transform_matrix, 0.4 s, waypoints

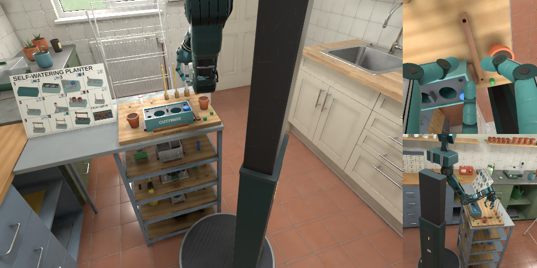R 356 -358 182, -1 1 -100, -100 6 1, 34, tips 0 -26 152, 22 13 153, -22 13 152. Base. Camera -188 588 661, 36 -71 -61, -90 -43 -4
matrix: -0.062 -0.998 -0.010 0.356 -0.998 0.061 0.014 -0.358 -0.014 0.011 -1.000 0.182; gripper: 0.034; thumb: 0.000 -0.026 0.152; index: 0.022 0.013 0.153; middle: -0.022 0.013 0.152
base: 0.000 0.000 0.000

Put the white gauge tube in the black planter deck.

matrix: 0.065 -0.998 0.003 0.409 -0.998 -0.065 0.002 -0.449 -0.002 -0.004 -1.000 0.166; gripper: 0.035; index: 0.023 0.013 0.152
